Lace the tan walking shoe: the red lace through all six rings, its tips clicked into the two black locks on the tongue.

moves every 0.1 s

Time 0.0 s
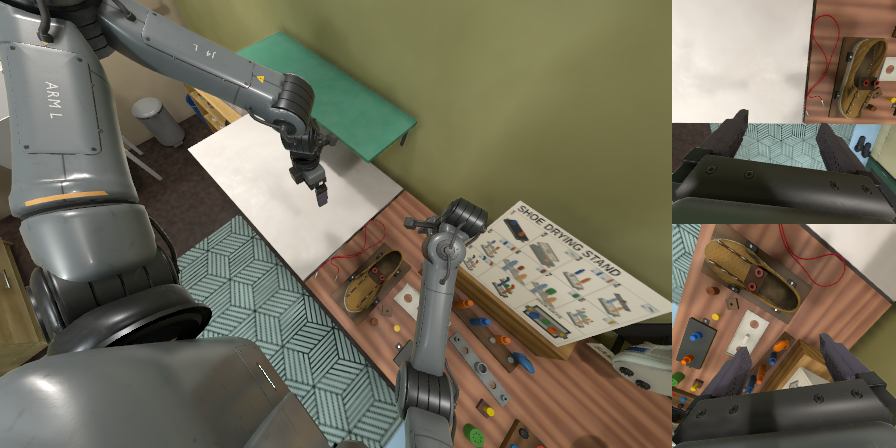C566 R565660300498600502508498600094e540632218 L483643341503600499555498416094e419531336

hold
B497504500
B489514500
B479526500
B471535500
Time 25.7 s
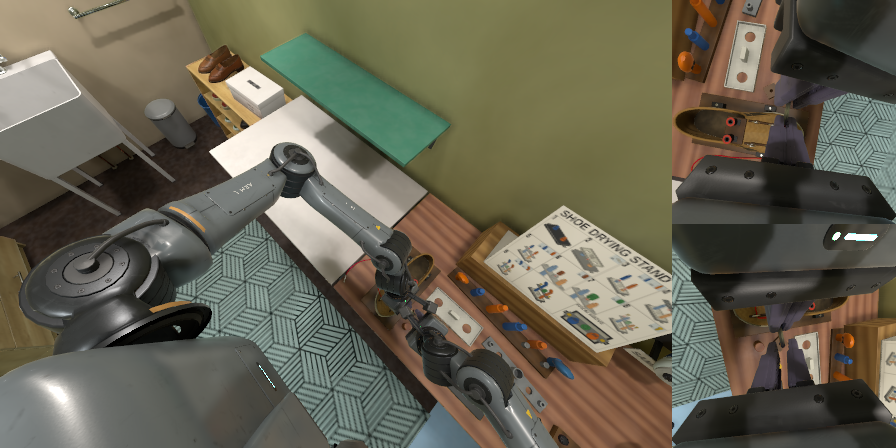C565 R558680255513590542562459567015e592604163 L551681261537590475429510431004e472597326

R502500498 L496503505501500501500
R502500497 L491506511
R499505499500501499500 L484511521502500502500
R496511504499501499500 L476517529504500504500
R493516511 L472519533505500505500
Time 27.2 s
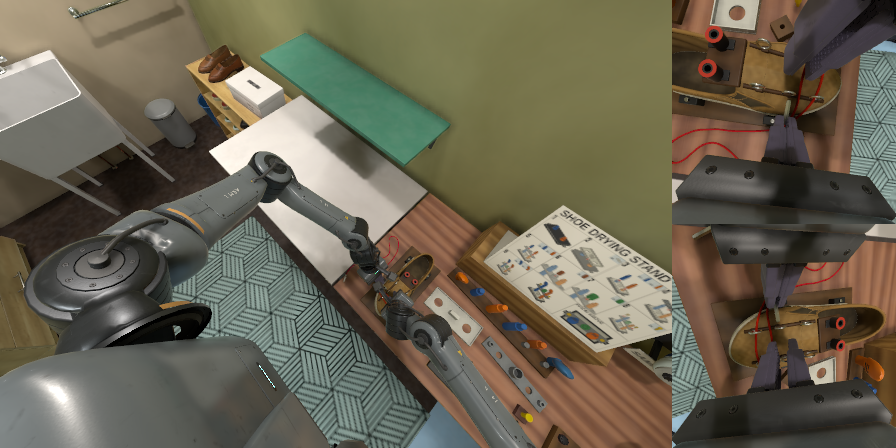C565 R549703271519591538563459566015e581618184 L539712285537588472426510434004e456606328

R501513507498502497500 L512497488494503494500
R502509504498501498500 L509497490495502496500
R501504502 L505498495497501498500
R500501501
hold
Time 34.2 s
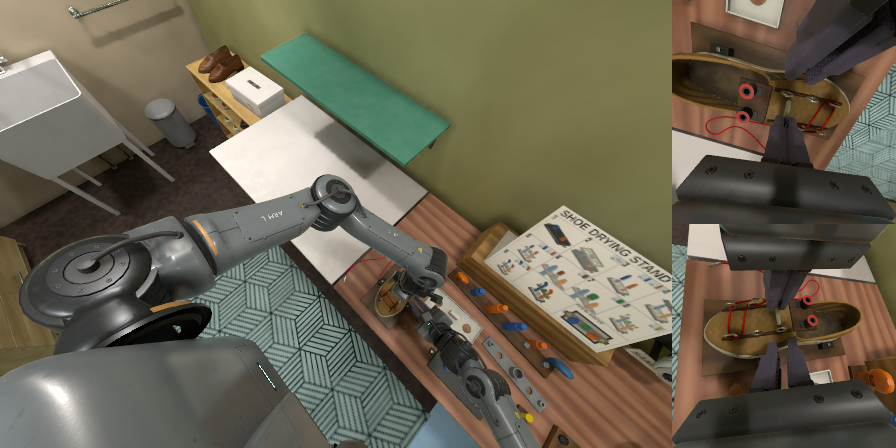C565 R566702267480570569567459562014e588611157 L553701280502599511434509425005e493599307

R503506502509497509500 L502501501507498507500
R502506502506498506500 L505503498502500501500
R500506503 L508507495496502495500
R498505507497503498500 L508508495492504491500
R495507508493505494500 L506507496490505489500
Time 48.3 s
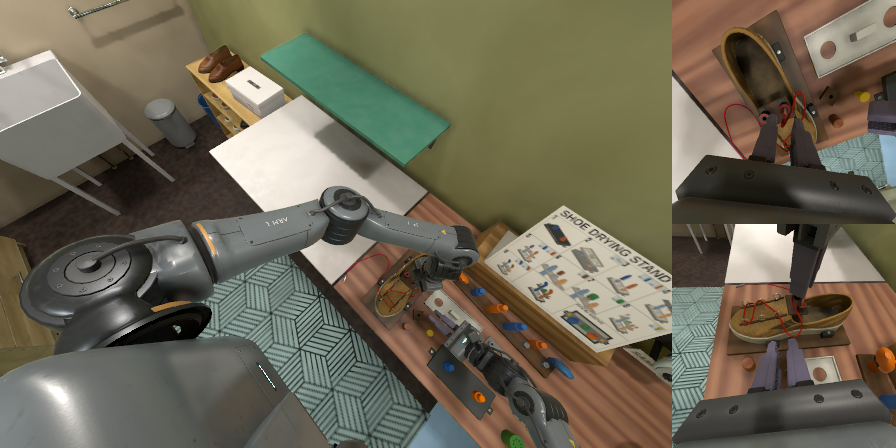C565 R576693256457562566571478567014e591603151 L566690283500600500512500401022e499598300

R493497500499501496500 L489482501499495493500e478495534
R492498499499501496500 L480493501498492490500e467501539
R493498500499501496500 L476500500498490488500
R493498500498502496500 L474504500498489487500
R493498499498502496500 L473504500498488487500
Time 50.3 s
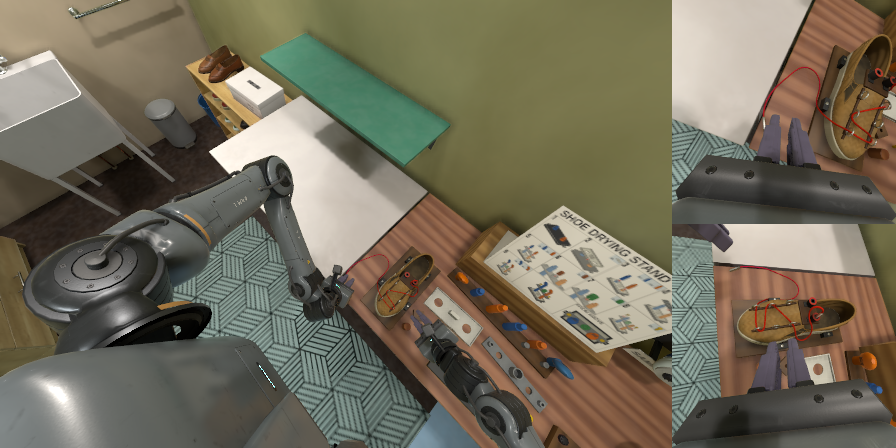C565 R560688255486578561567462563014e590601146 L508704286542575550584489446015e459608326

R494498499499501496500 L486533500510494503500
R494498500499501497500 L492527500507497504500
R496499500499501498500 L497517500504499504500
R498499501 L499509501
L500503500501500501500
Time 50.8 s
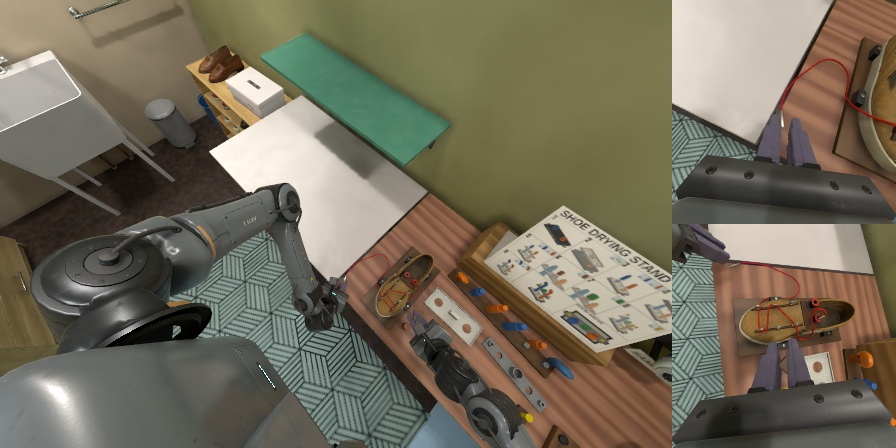C565 R558687255491579560566460563014e590602147 L504717287535571561587500451015e461619317

hold
hold
hold
L501504502
L503508504
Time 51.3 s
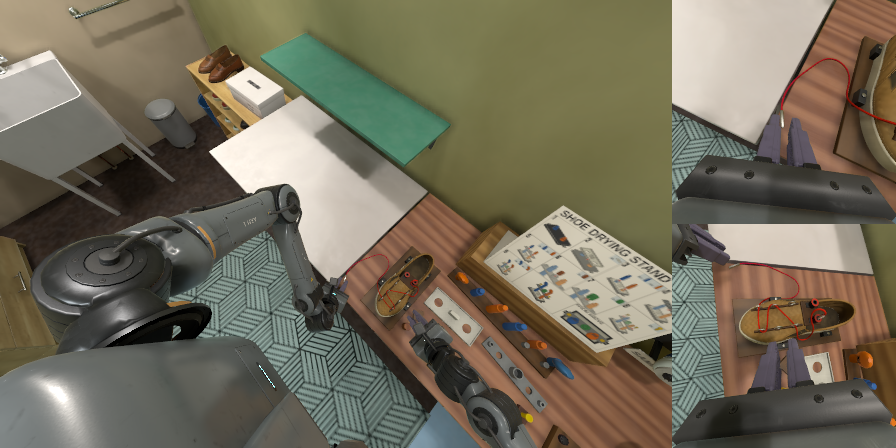C565 R558687255491579560566460563014e590602147 L504717287535571562587500451015e461619317

L504513506
L505517508
L505515508
L504510506
L501506503
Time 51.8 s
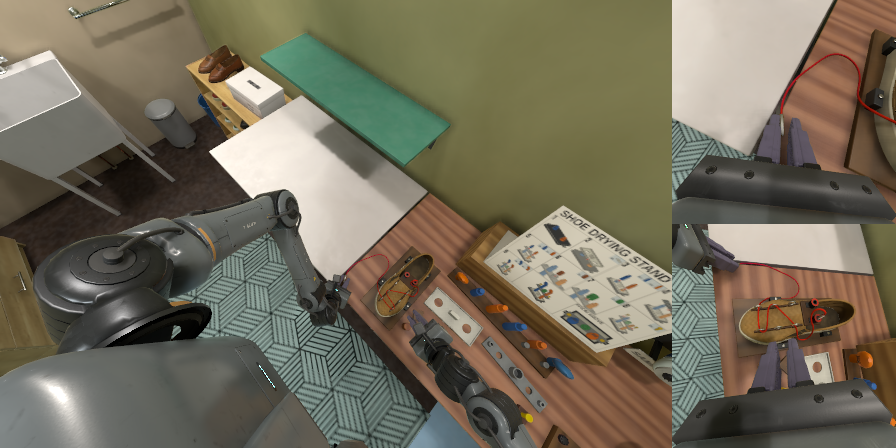C565 R558687255491579560566460563014e590602147 L507724291535570562587500451015e460622314

L500502500
L500501500
L500501500499500500485
hold
hold
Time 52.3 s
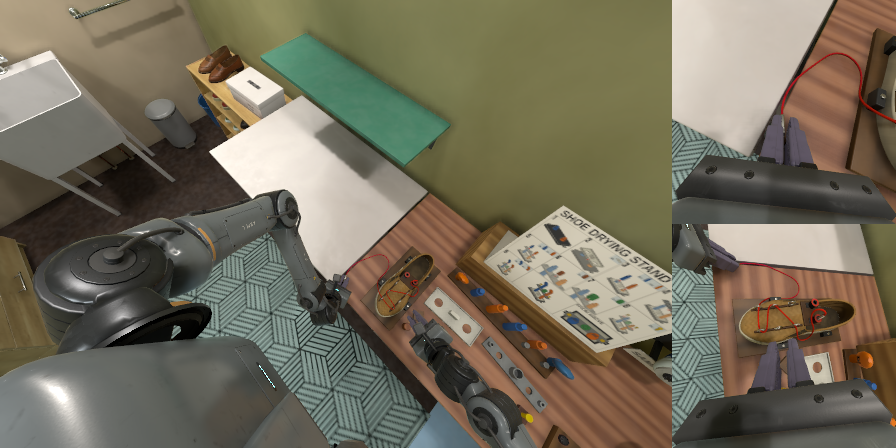C565 R558687255491579560566460563014e590602147 L507725291535571561587500451006e459622314

hold
hold
Le497503499
Le494506497
Le492507496
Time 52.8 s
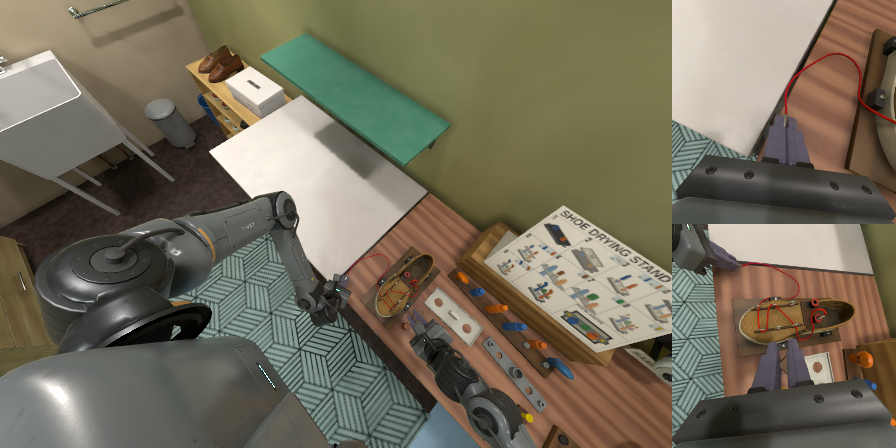C565 R558687255491579560566460563014e590602147 L507725291535571561587500451005e458623314

Le491508495
Le490509494
Le489510493
Le488511492
Le487512490
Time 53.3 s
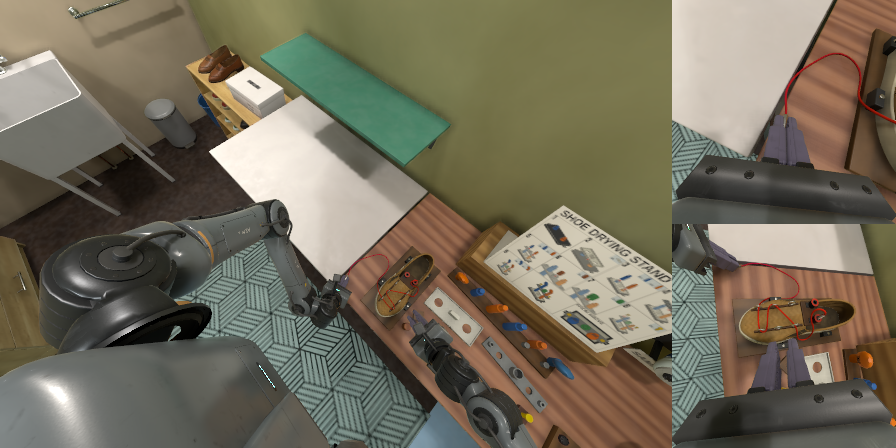C565 R558687255491579560566460563014e590602147 L507725291535571561587500451005e453628311

Le486512489
Le485512489
Le483513487
Le481513486
L500501499e480513485
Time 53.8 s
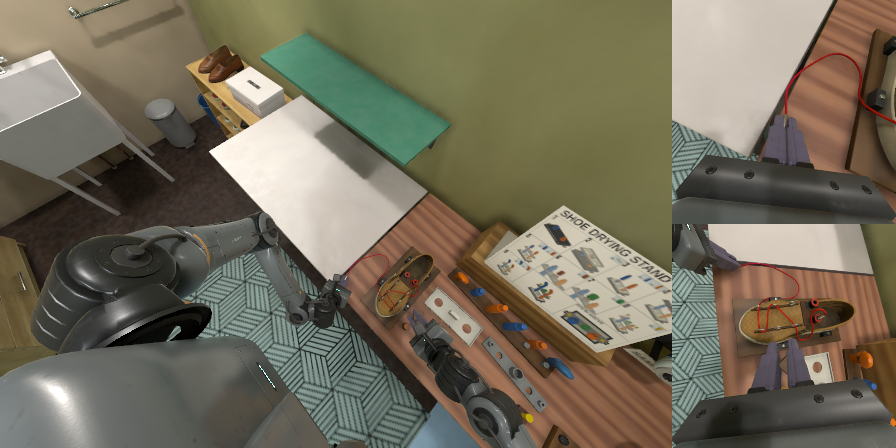C565 R558687255491579560566460563014e590602147 L507725291535571561587500451005e444634304

Le479513483
Le478512482
Le477511481
Le477510480
Le478510478
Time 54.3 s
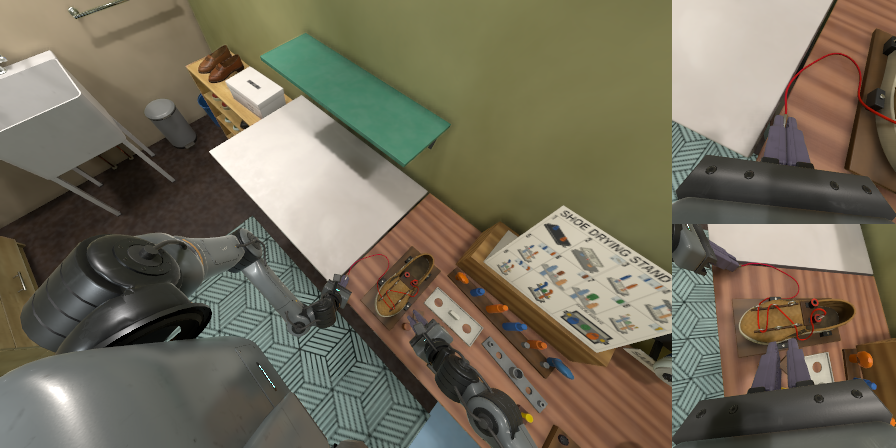C565 R558687255491579560566460563014e590602147 L507725291535571561587500451005e432641294

Le479509476
L500499499e481507478
L500493499e488503489
R500501500 L501484499500501500500
R500502500500501499500 L503470499501504500500
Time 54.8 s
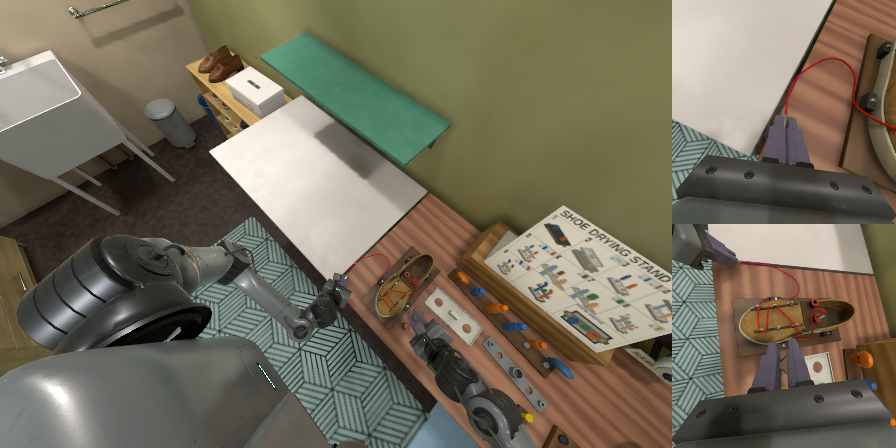C565 R558687255492579560567459563014e590602147 L507719291536571561586500449005e424643287

R500503499 L504461496501508500500
R499504498 L505461495501513501500e489491517
R500504498499501499500 L508468494501516501500
R500504498 L510480493501517501500
R500504499 L510491493501518501500e495486525
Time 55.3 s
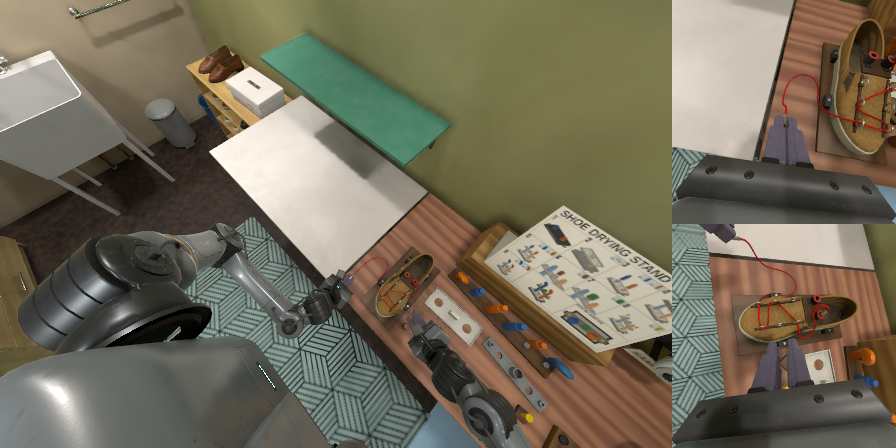C565 R558689254494580560567459562014e590603147 L511703287550571550569503428005e420638297

R500504498499501500500 L509497492501518501500e495485525
R499503499 L509499493501518501500
R500503499 L509500492500518501500
R501504498499501499500 L509501493500517501500
R500504498 L509500493500517501500
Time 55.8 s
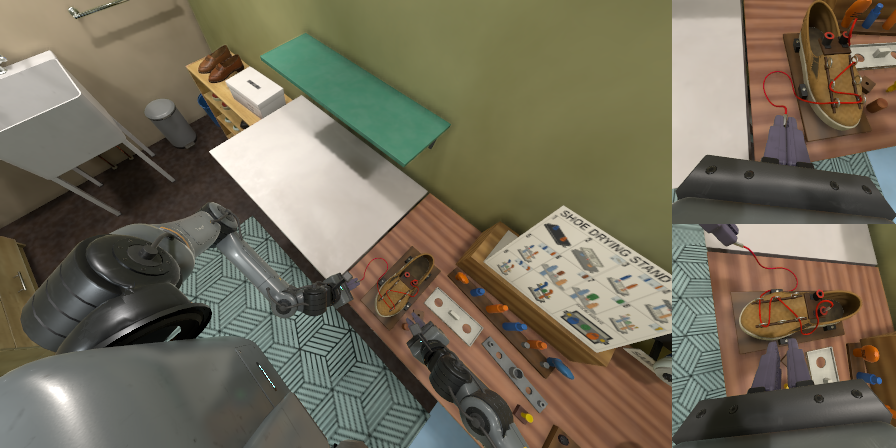C565 R558691253495581559568460562014e589604147 L516703283562571533542506409005e417630308

R500504499 L509500493501518501500
R501503499500501499500 L509500493501518501500
R500503498499501499500 L510500493500518501500
R500504498 L510499493500517501500
R500504499 L510499494501517501500
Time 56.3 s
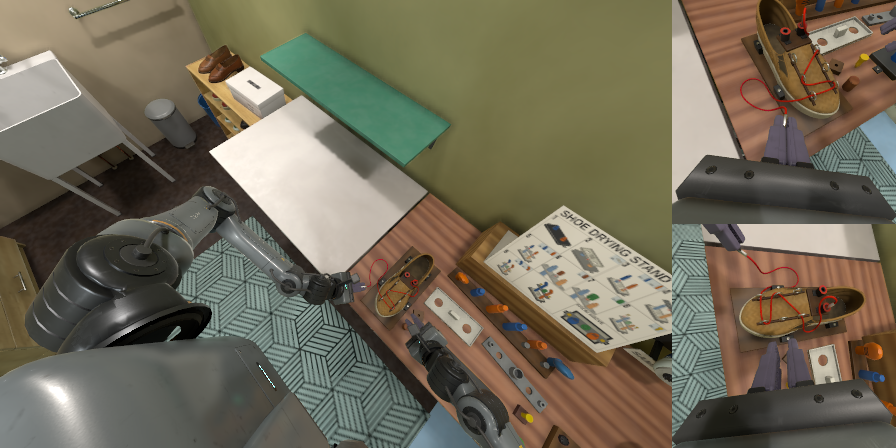C565 R558693253496582558568459561014e589605148 L521703279568572512509508401005e417624316

R500503498499501499500 L509500493501518502500
R500503499 L509500493501518502500
R500504499 L510500494501518501500
R500504498500501499500 L510500493500518501500
R500503498499501499500 L510499492500517502500
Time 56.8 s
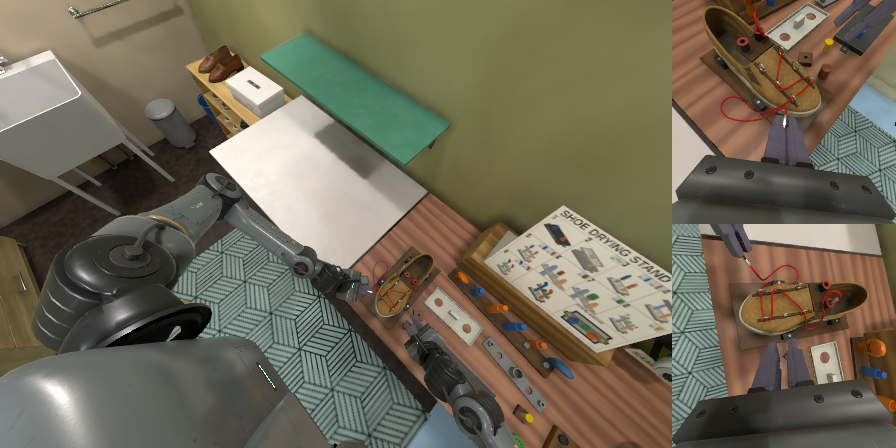C565 R558695252499582557568459561014e588606148 L527703276567574490475509404005e422618322

R500503499 L511499493501517502500
R501503500 L511500494501518501500
R500504499500501499500 L510500493501518501500
R499504498499501499500 L510500493501517501500
R500504498 L511500493501517502500
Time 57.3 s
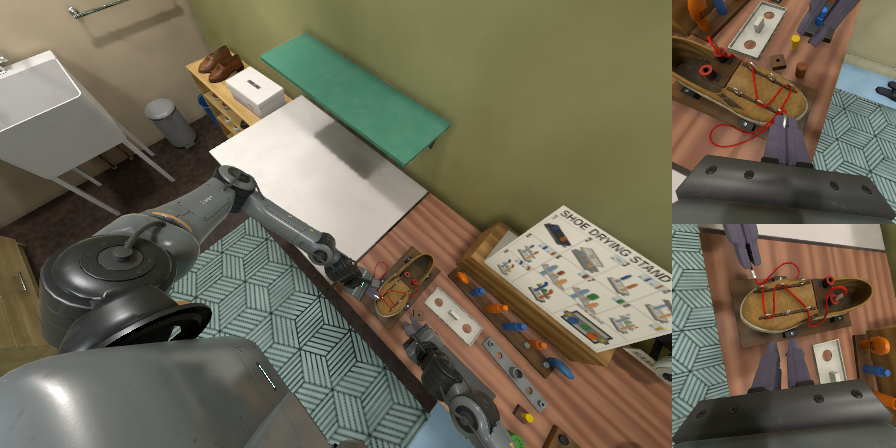C565 R558697251500583556568459561014e588607148 L532703272558576470444511418005e432615326

R501503499499501500500 L512499492501517502500
R501503498 L514499491501515501500
R500504498500501499500 L521499486500512501500
R500504498499501499500 L528498481500508501500
R500503498 L532497477
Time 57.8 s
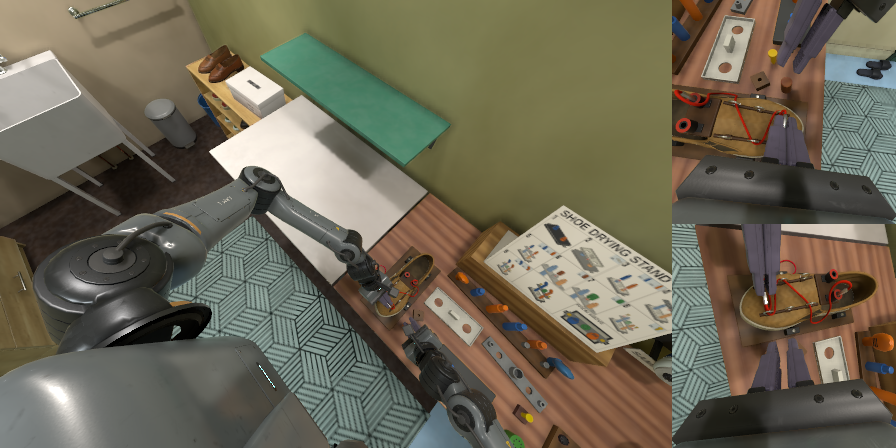C565 R558699250502584555569459560014e587608148 L544702264549577459427510433005e448614325

R500502499 L532497478
R500502499 L523498484
R500501500500501499500 L512499492
R499501500 L504500498
R499501500500500500500
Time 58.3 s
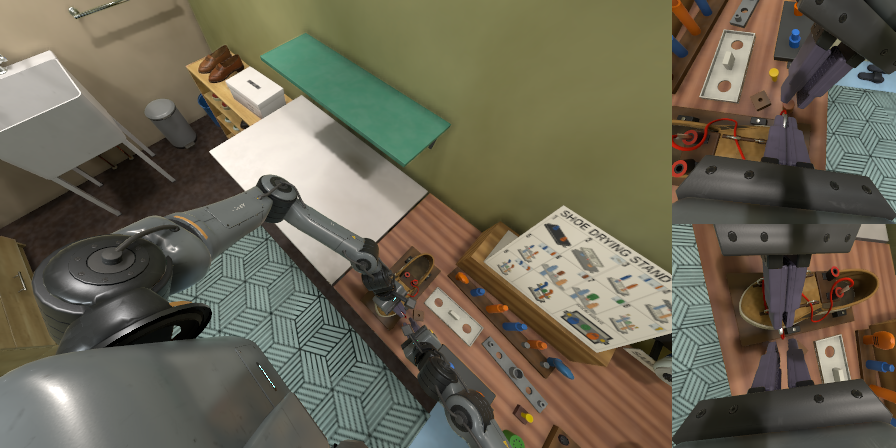C565 R558700250503584554569459559014e587608148 L553701258549577459427510432005e458616320

R500500500
hold
hold
R499505504
R498509509
R496511512
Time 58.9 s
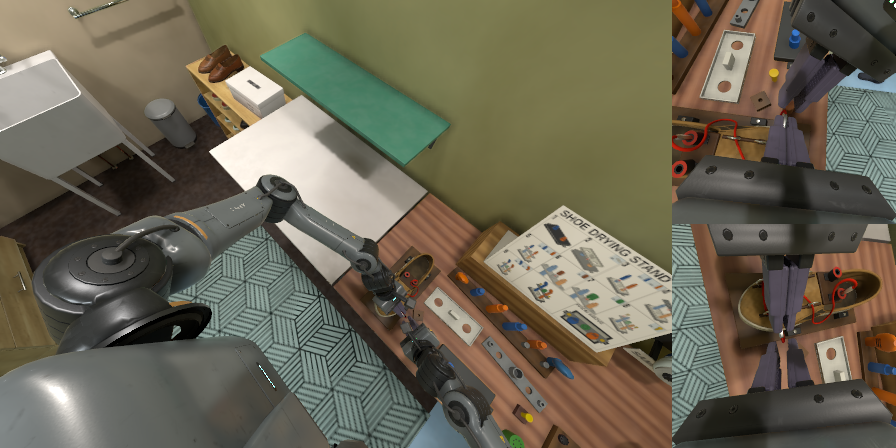C565 R558701251503584554569459560014e587610151 L553701258549577459427510432005e458617320

R497510510
R499506506
hold
hold
R500499500500500500486
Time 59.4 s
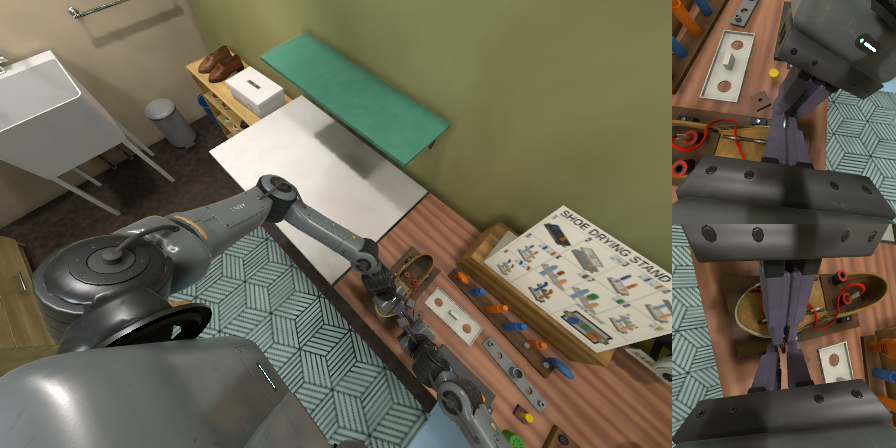C565 R557705255503584554569459560014e586612154 L553701258549577459427510432005e458617320

hold
R500500500
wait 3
L500500499500500500510
L500500499500500500509
hold
hold
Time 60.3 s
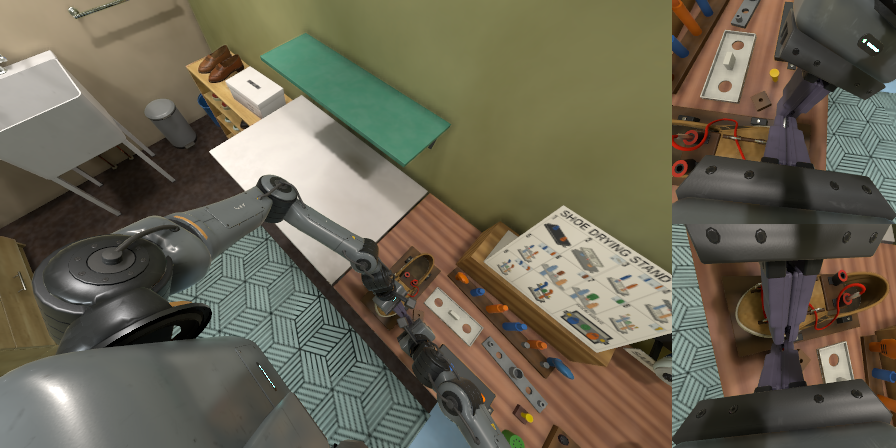C565 R557705255503584554569459560004e586612153 L553701258549577459427510432005e458617320

hold
hold
hold
hold
R501501499 L499500501
R505502499 L495498507502500502500
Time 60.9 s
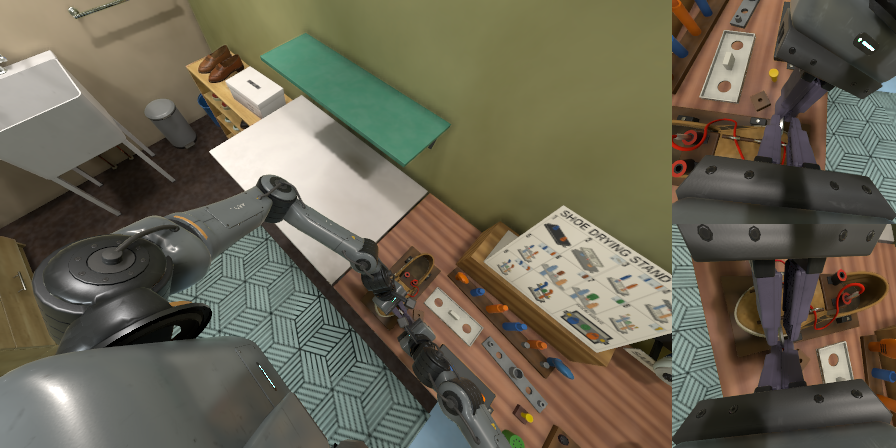C565 R557705255503584554569459560004e586612154 L553701258549577459427510432014e458617320

R510505499 L491496514504499504500
R513509506502498502500 L491496519507498507500
R512512512503497503500 L491497520510497510500
R507511515503497503500 L496499518512496511500
R500508515504497503500 L499503514512496512500
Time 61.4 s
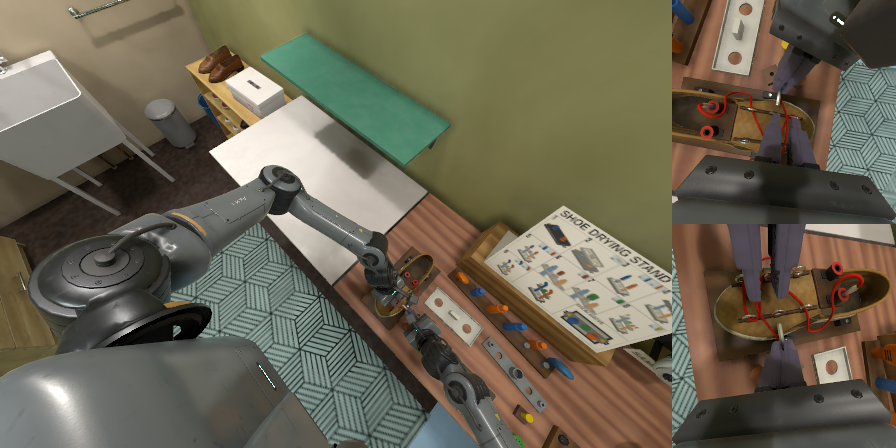C565 R562710260497581558568459561004e586613156 L548700268537590476429510430014e462611323

R493503513504497503500 L501504511512497512500
R489498512504498503500 L502504510511497511500
R490497510503499503500 L503506508509497509500
R493498506 L503510504508498507500
R497499503501500501500 L504513500506499505500
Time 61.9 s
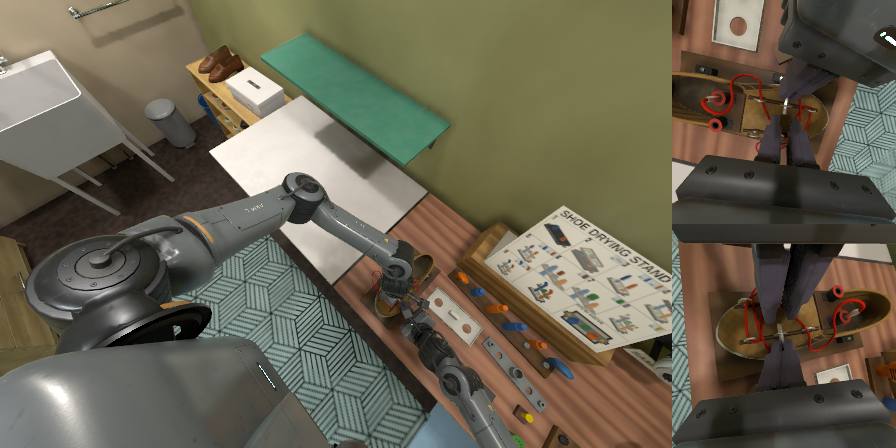C565 R558709265492578562568459560004e584616160 L549703272522597493431511429014e476609316

L504515498504499504500
L503511499502500503500
L502505499501500501500
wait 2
L500500500
L500500500500500500486
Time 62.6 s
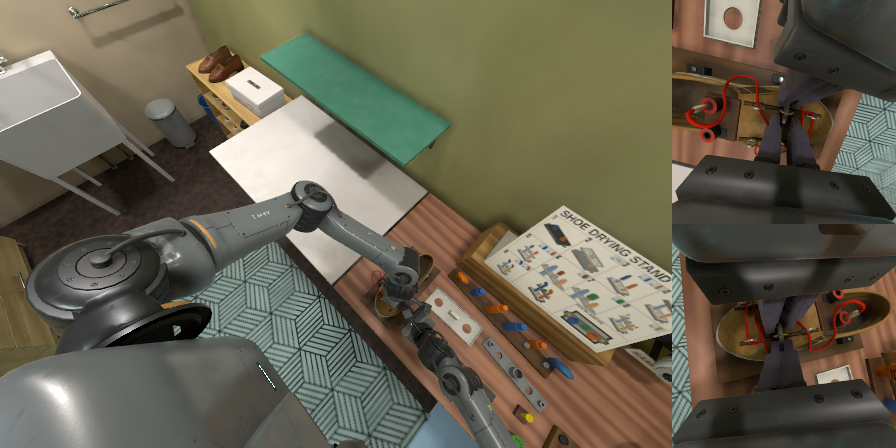C565 R558709265491578562569459560004e584616160 L551708271518598497431511429014e481610311

hold
hold
hold
hold
hold
R500500500500500500510
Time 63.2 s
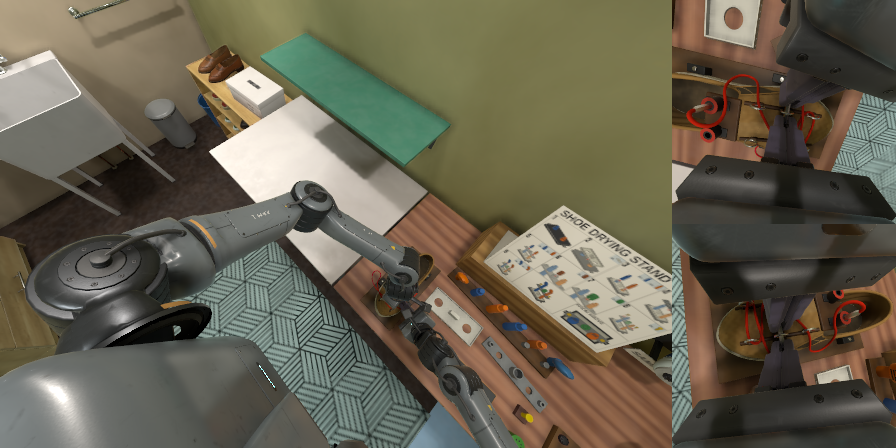C565 R558709265491578562569459560004e584616160 L551708271518598497431511428005e481610311

hold
hold
hold
hold
hold
R501499499501499501500 L500500500501500501500
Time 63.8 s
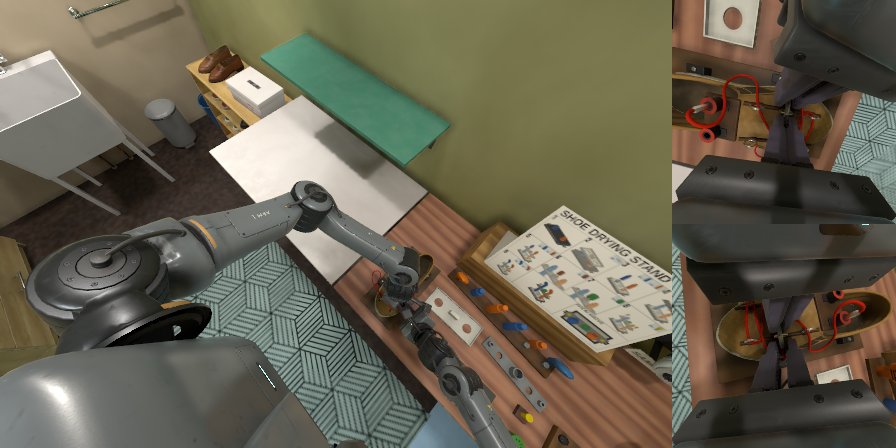C565 R558709265491578563569459560014e584616160 L551708271518598497431510429005e481610311

R502497497504498503500 L499499501502499502500
R504493494506497505500 L498497501504498505500
R505489493508495507500 L496496503508496509500
R504487496507496506500 L493493505510495511500
R502488500 L488490507510496511500e521490485
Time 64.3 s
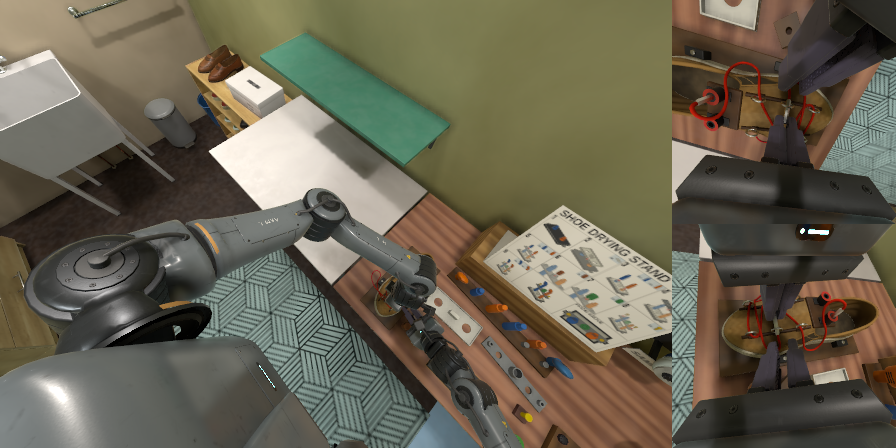C565 R560704263480569570569459560014e585613154 L548705273504599510434510426005e488609305

R497489505499501500500 L487489510507497508500e514489494
R497490507497503498500 L492491509502499503500e503492504
R496491508496503497500 L497494508497502498500e490496515
R496492507496503497500 L502495507493505493500
R496492507496503496500 L504495508490506490500
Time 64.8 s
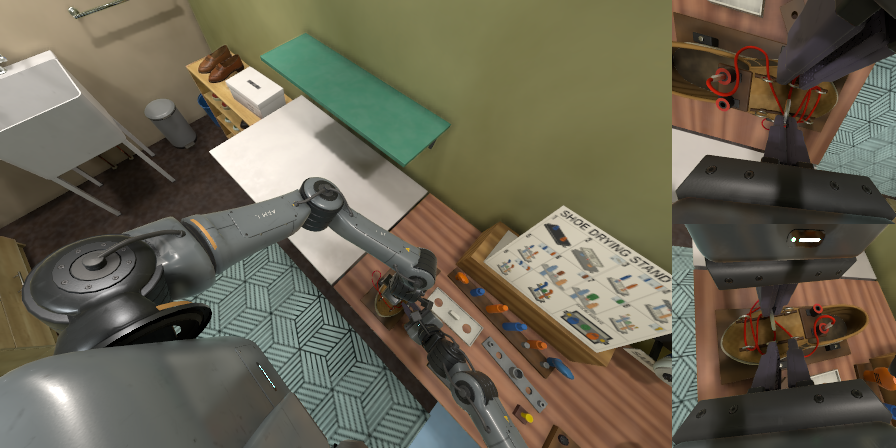C565 R558700266486573567570460559014e587611156 L546701277504599509432510427005e487605309

R496492507496503496500 L505495508489506488500
R497492508496503497500 L505495508490506489500
R497493506497502498500 L504496506491506491500
R499495503498501498500 L503497504493504493500
R499498502499501499500
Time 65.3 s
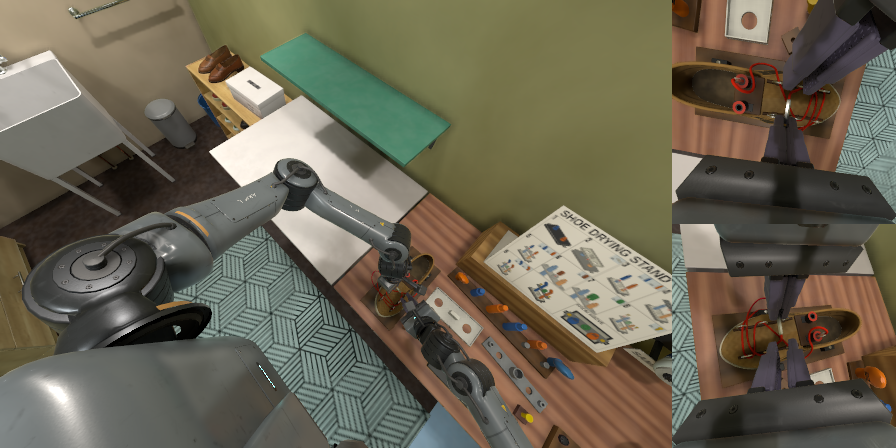C565 R557696269493578562570459558014e587611160 L548699281522597490427510433005e472604322

R499499501 L501500500499500499500
hold
hold
hold
R499504505
R497509510
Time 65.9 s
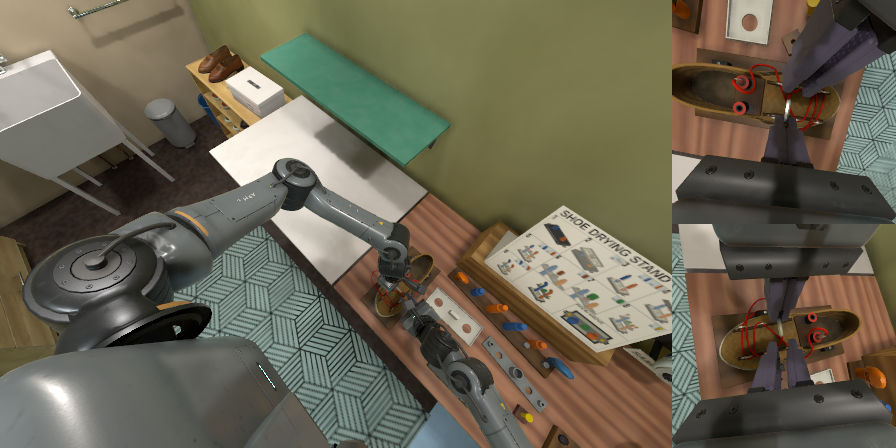C565 R556696270494578562570459558014e587612161 L548699281523597490427510432005e472604322

R496510512
R496509510
R498506506
hold
hold
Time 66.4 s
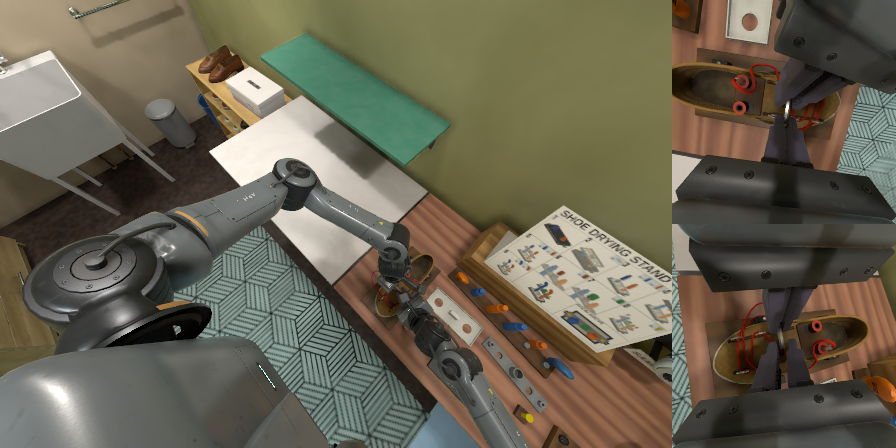C565 R555700275493578562570459558014e585615166 L548699281523597490427510432005e472604322

R501500499500500500486
R500500500
hold
hold
hold
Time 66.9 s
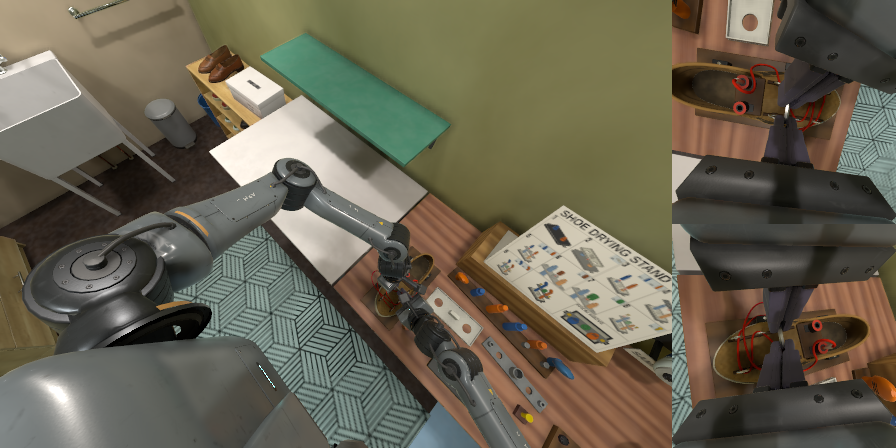C565 R555700275493578562570459558005e585615166 L548699281523597490427510432005e472604322

hold
L500500500500500500510
hold
hold
hold
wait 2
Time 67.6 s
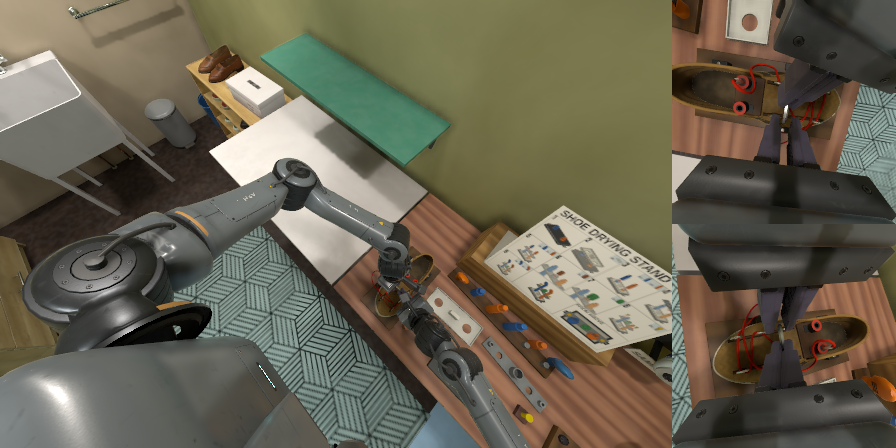C565 R555700275493578562570459558004e585615166 L548699281523597490427510433015e472604322

L499499501
R501500500498501498500 L496497504498501498500
R501500500496501495500 L493496509496501496500
R501501501492502492500 L491497512493501494500
R502502500489503490500 L493499511490502492500
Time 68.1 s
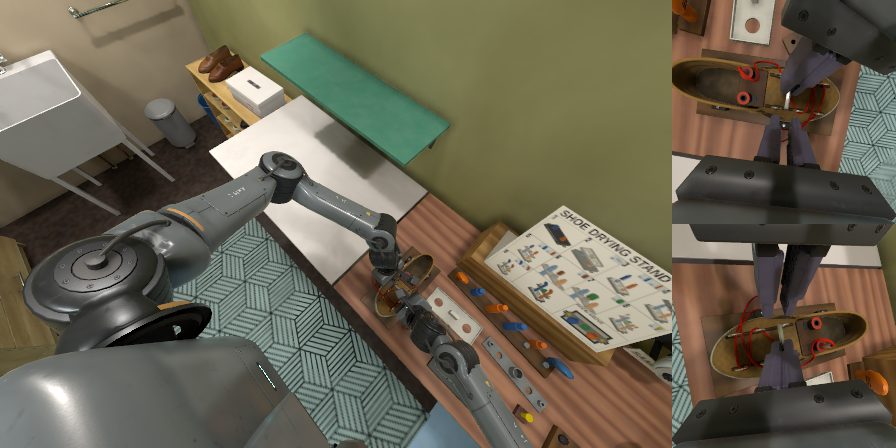C565 R555700275502583555568458560004e585615169 L545697285529594482426510433015e464604326

R503501501487504489500 L496503509489503491500
R504501501487504487500 L499507505489503490500
R504501501487504487500 L502508503488502489500
R503501501486504487500 L501508503488502489500
R503500501486505487500 L502507504488503489500
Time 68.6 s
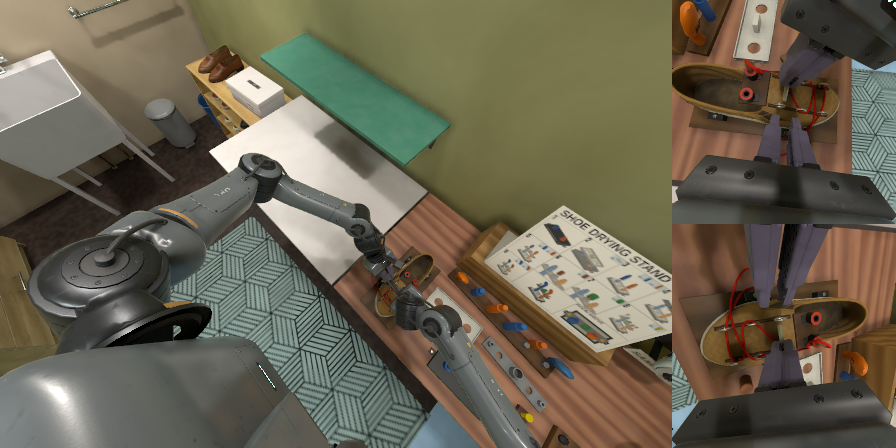C565 R557701275526591532563458566004e581618185 L545701287545580460425510435015e451608329

R503501501487505488500 L502507504488503490500
R502501501490503490500 L501507503489502491500
R500502501493502493500 L501506502491502491500
R497505504499500499500 L503506501496501495500
R495507508504498505500 L505506498502500501500
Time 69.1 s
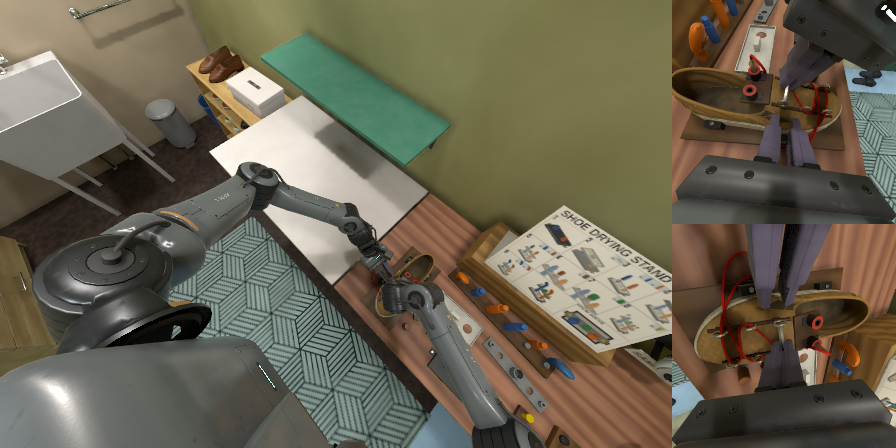C565 R557702277537590521561459568004e571623197 L546705289553567448424511436015e448612326

R496507509507497509500 L509506495507499506500
R496507508509497510500 L508506494510498509500
R497504505508497508500 L506505495508499507500
R498501502 L504503497506500505500
R499500501502499502500
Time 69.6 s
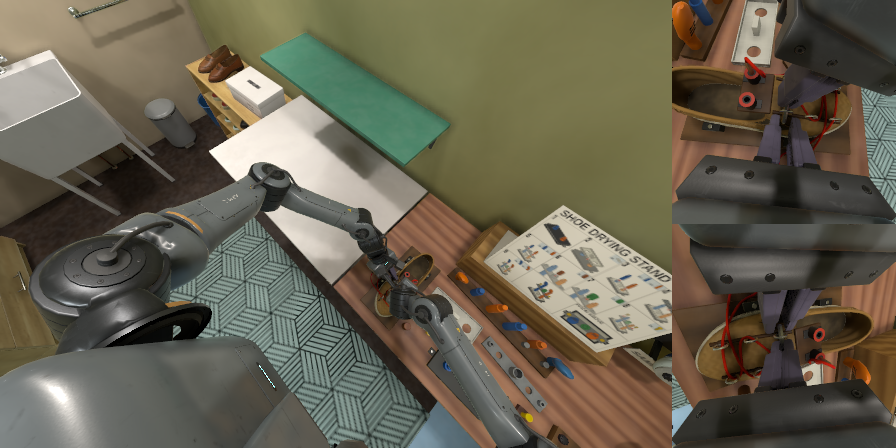C565 R556704280525591532563459566004e578619192 L550707286546578458424510436015e455611325

L500501500
hold
L500500500
R500500500 L500500501500499500485
hold
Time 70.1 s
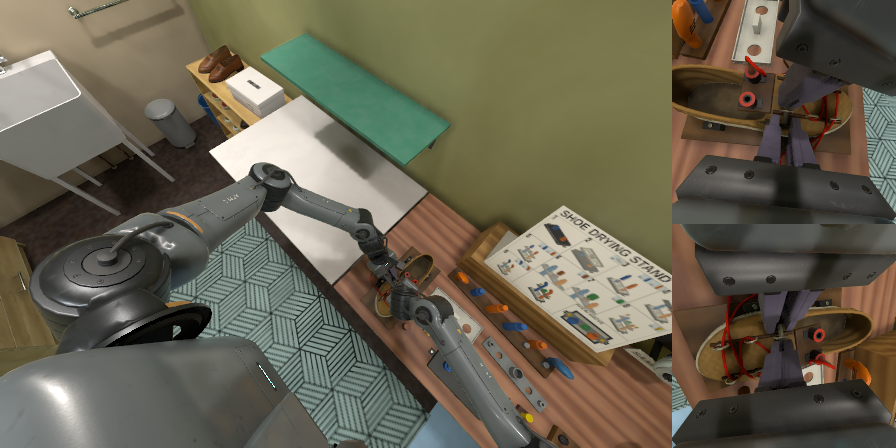C565 R556704280524591533563459566004e578619192 L550707286545579459424510436015e455611325

L500500500500500500500
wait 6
R500500500500500500510
hold
hold
hold
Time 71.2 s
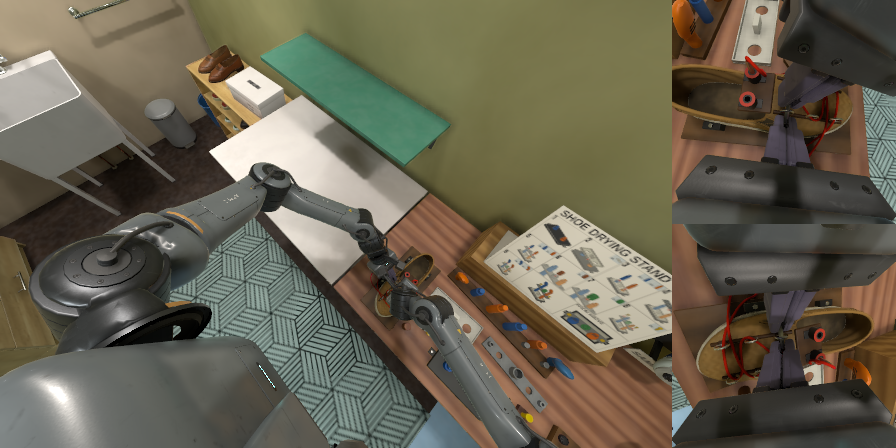C565 R556704280524591533563459566013e578619192 L550707286545579459424510436005e456611325

hold
hold
L499500501
R500497499 L496501504503499502500
R500493498 L492501508506498505500
R501487495 L489500512509496508500
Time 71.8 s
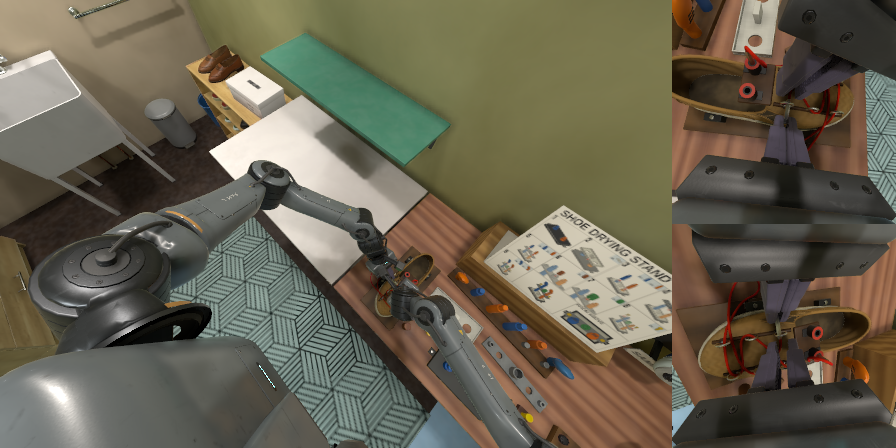C565 R556703279524591533563459566014e579618191 L548708288543582463425511435005e455610326

R502479494 L487498514511495511500
R504470494500500501500 L486494514512496512500
R505463495501501503500 L485490516512496511500
R505467498502501506500 L481484522510497509500
R503475501502500509500 L477478528508499507500
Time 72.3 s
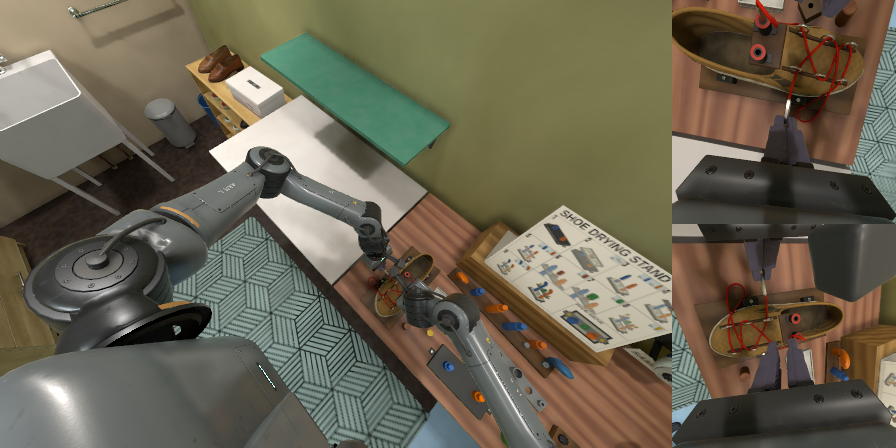C565 R558686277518592535566462565014e583615187 L538702299527595487428511431005e456604330

R500485506503500511500 L474473533507500506500
R499493508504501512500 L473471534506501506500
R498497508504501512500e500503490 L472471536505501506500
R499497508504500512500 L473471535505500506500
R498497508504500513500 L476473532504500505500
